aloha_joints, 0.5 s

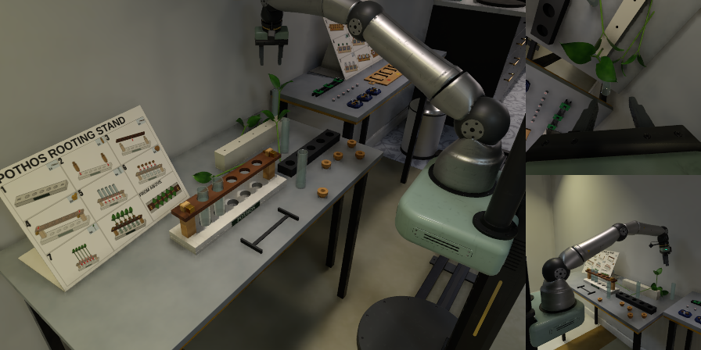R joints 7 58 -9 37 0 75 39, 764 -157 1044, 13 -16 -98, 76 65 0, 52. Torso joints 538. Camera -62 992 1523, 49 -66 -57, -80 -60 0
[0.124, 1.017, -0.152, 0.649, -0.007, 1.315, 0.675, 0.47, 0.538]

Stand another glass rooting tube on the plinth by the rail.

[0.192, 1.116, -0.139, 0.716, -0.009, 1.105, 0.566, 0.47, 0.538]
